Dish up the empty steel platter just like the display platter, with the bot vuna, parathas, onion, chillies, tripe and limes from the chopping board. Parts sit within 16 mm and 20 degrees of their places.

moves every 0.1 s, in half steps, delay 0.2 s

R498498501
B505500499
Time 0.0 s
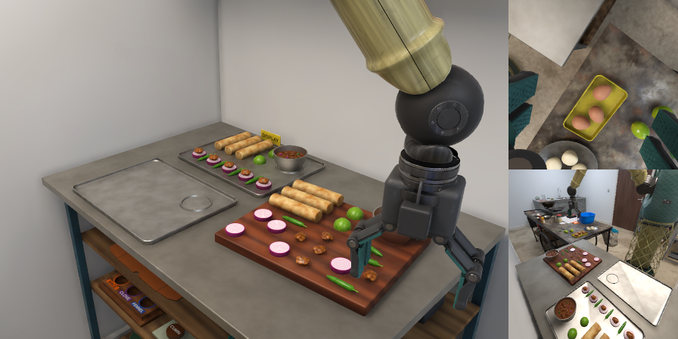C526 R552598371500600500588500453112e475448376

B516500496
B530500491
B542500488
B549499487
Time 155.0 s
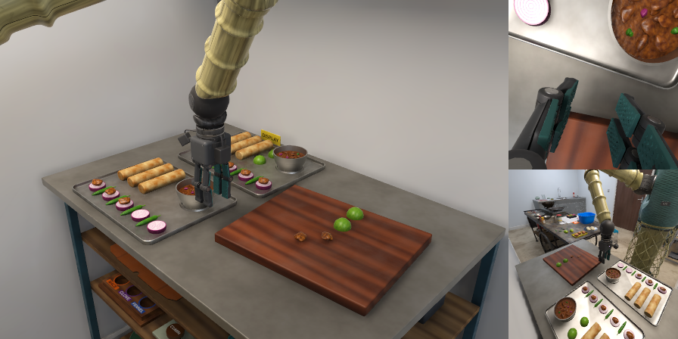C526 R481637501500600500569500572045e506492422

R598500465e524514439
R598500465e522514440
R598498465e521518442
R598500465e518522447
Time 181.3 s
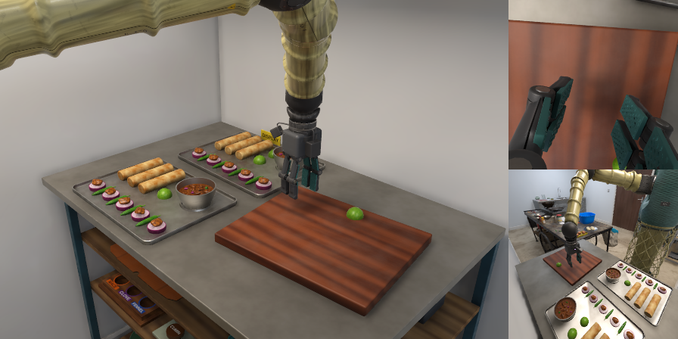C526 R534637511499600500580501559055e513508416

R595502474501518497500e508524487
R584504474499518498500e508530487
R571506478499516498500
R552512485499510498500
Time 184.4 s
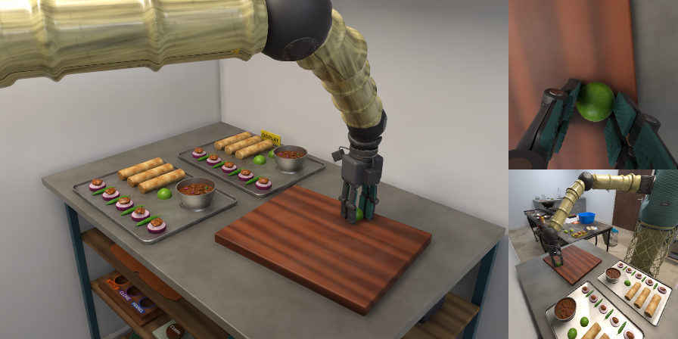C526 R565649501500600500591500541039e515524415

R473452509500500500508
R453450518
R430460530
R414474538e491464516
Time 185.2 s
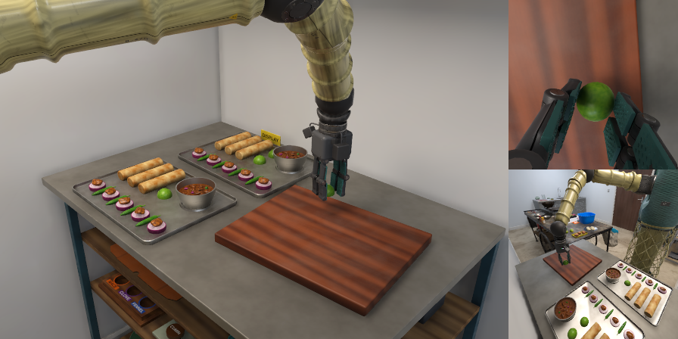C526 R546637510501600500591499541038e514511416

R403498539e482484535
R403498539501498502500e479484539
R405500538e477486544
R403500539e474486547
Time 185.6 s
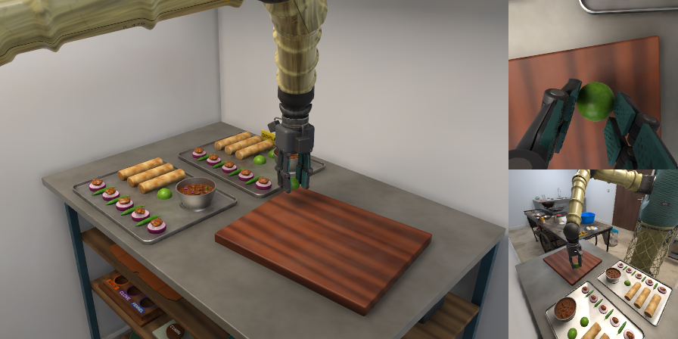C526 R525637518501600500591500542038e510506424

R404498541500498500500e472486548
R403498539e470488548
R405498538
R405498538
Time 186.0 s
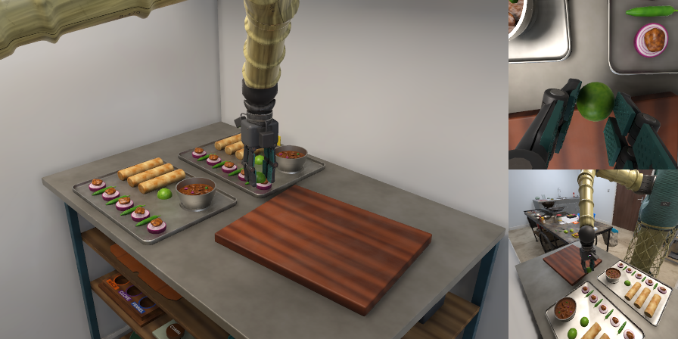C526 R504637527500600500590500543038e504502434

R405498538e463492553
R403498539500498500500e464494548
R405500538e460498551
R408502540
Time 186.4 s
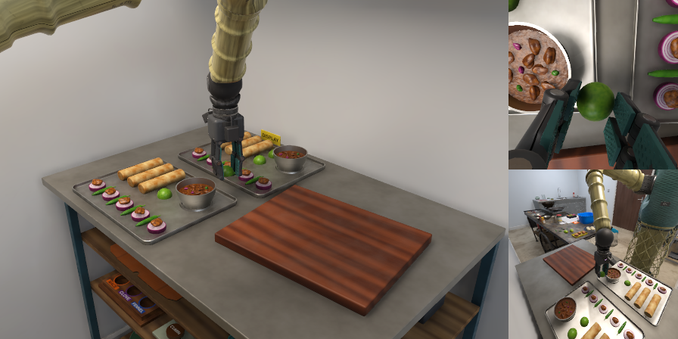C526 R483637536500600500590500543038e495500446

R415506535
R425508529501498502500
R446512522e474510530
R465514514e484512520
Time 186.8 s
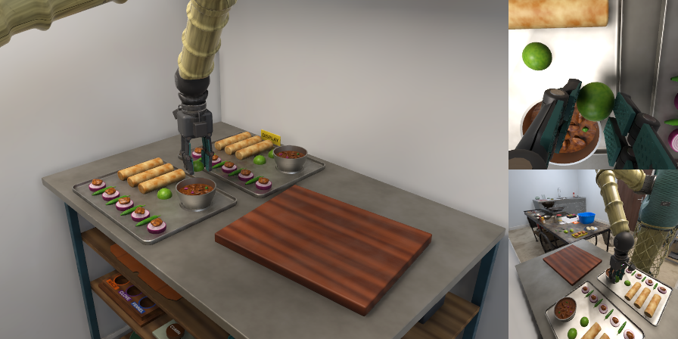C526 R463637544500600500590500544038e486499458

R483510506e493510511
Re499504503
hold
R500498500
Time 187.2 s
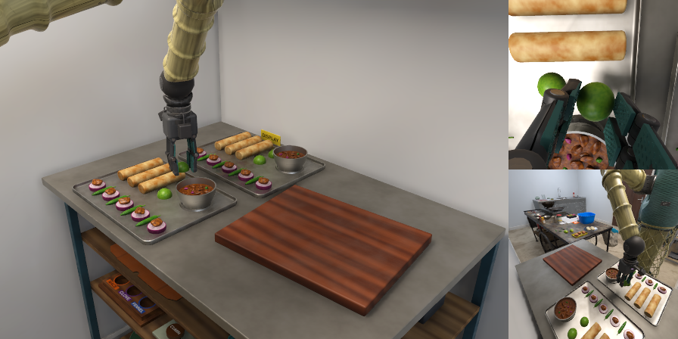C526 R454640548500600500590500545038e481501463

hold
hold
hold
R500500500
hold
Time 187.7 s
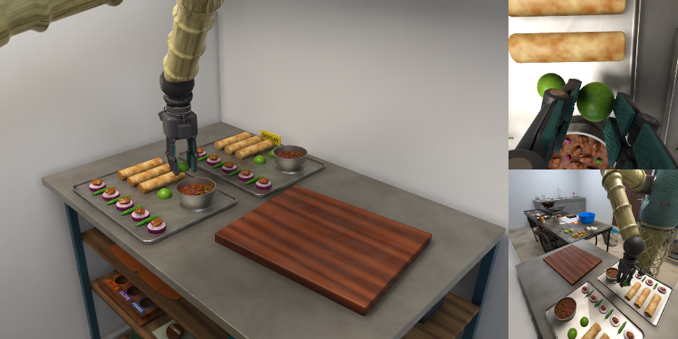C526 R454640548500600500589500545038e481501463

hold
R500514500
R499528498
R499542498e498530511
R500546500e496530512
R500544500e496532512
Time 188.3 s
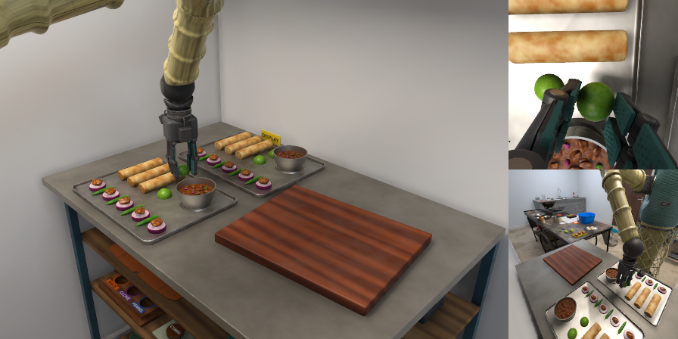C526 R454643548499600500589501545038e481503464

R500536500501500497500e497528509
R497526499e498522507
R498516501500500500510e496510506
Re499506503
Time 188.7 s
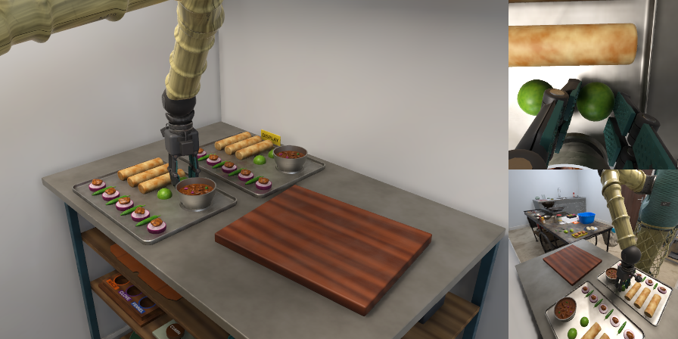C526 R454653548500600500590500545038e480510466

hold
hold
R500498500
R500480500
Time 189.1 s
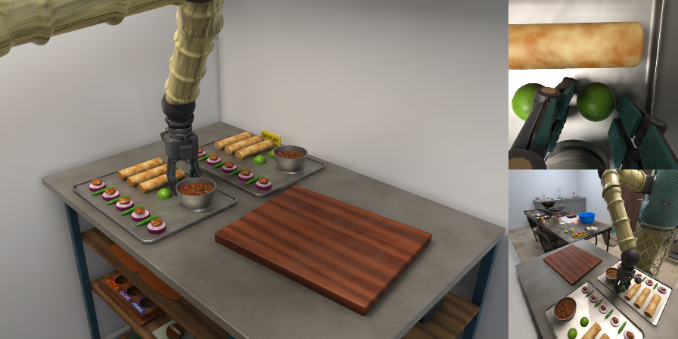C526 R454655548500600500590500545048e480512467

R500458500
R500434500
R497418499500500500520e509442476
R496402495e511434469
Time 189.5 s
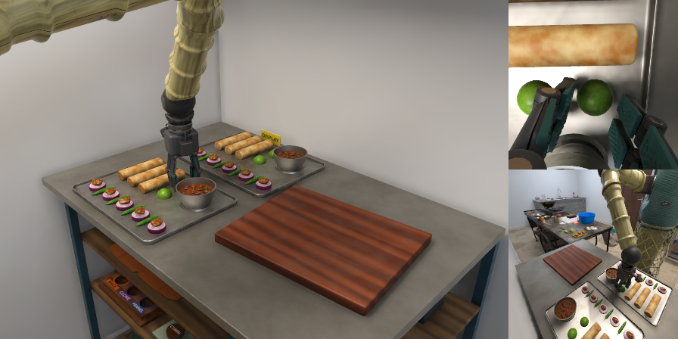C526 R454650548500600500590500545048e480508466

R496396487500500500540e511428463
R490400470e511424456
R481412451498500501526e510426454
R476446434e509436457
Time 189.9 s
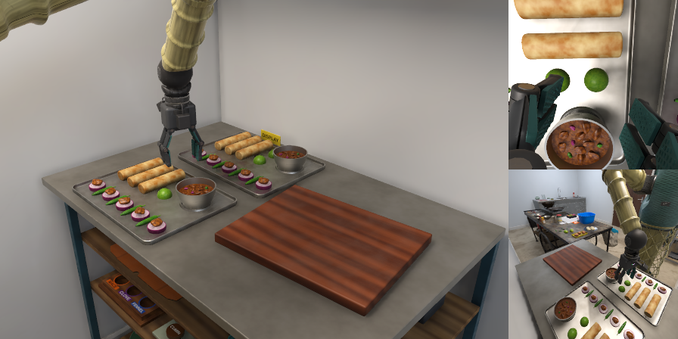C526 R454630546500600501590499545086e482493459

R472478425e507454466
R476498434e506470475
R484500453e504482482
R489502474
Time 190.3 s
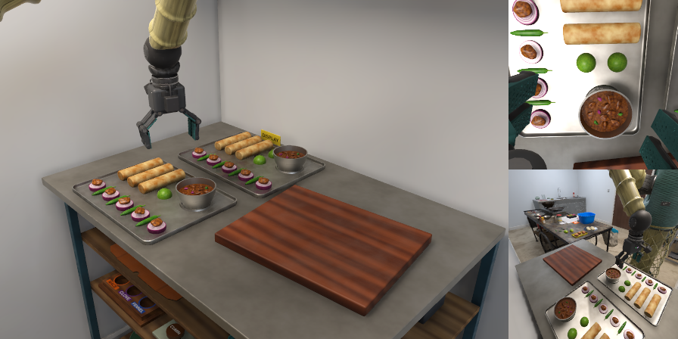C526 R449617533500600501589499545112e484479450

hold
hold
hold
hold
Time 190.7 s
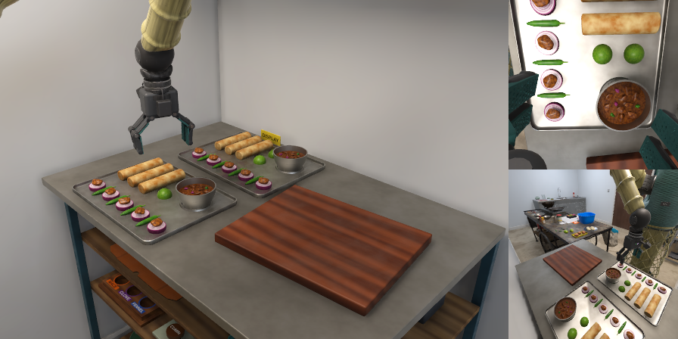C526 R446617526500600500589500545112e484476448

hold
hold
hold
hold
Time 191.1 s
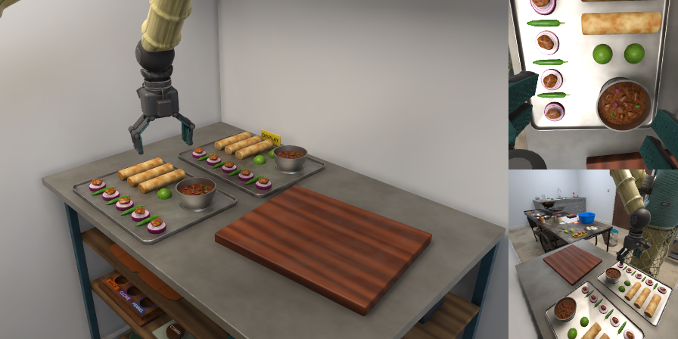C526 R446617526500600500590500545112e484477448

hold
hold
hold
hold
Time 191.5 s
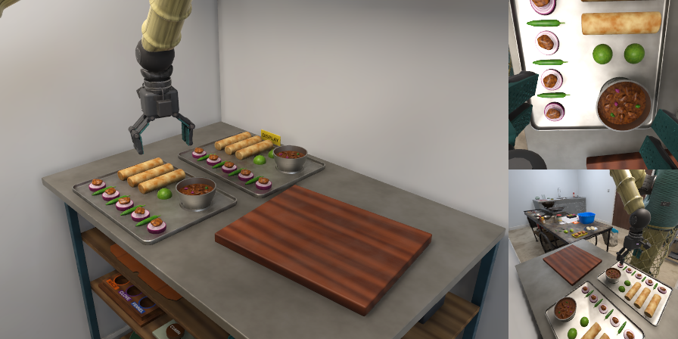C526 R447617526500600500590500545112e484477448

done
